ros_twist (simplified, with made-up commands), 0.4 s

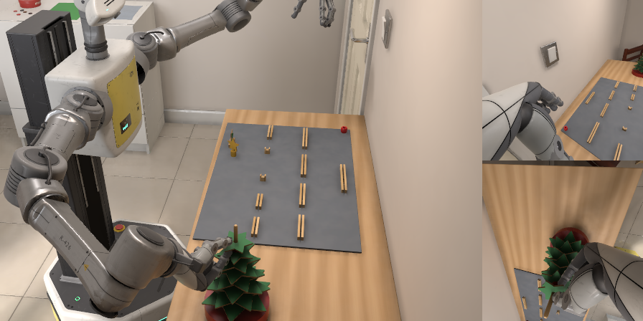R 573 -614 201, 44 90 -8, -4 -7 -100, 3, tips 16 37 134, 17 65 135, 7 48 69, -12 45 63. L 639 330 350, -22 -37 -91, -86 52 0, 104, tips 9 10 133, 25 -112 135, 6 -113 135, -11 -113 131. Base. Camera 749 -1334 893, -16 82 -55, 98 19 -1

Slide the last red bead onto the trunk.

right_twist: {linear: {x: -0.014, y: -0.023, z: 0.003}, angular: {x: 0.00, y: 0.00, z: 0.00}}
right_gripper: {position: 0.013}
right_thumb: {thumb_x: -0.003, thumb_y: -0.015, thumb_z: 0.000}
right_index: {index_x: -0.002, index_y: 0.015, index_z: 0.001}
right_middle: {middle_x: 0.000, middle_y: -0.002, middle_z: 0.018}
right_ring: {ring_x: 0.003, ring_y: -0.003, ring_z: 0.012}
left_twist: {linear: {x: 0.000, y: 0.000, z: 0.000}, angular: {x: 0.00, y: 0.00, z: 0.00}}
left_gripper: {position: 0.104}
left_thumb: {thumb_x: 0.000, thumb_y: 0.000, thumb_z: 0.000}
left_index: {index_x: 0.000, index_y: 0.000, index_z: 0.000}
left_middle: {middle_x: 0.000, middle_y: 0.000, middle_z: 0.000}
left_ring: {ring_x: 0.000, ring_y: 0.000, ring_z: 0.000}
cmd_vel: {linear: {x: 0.000, y: 0.000}, angular: {z: 0.000}}
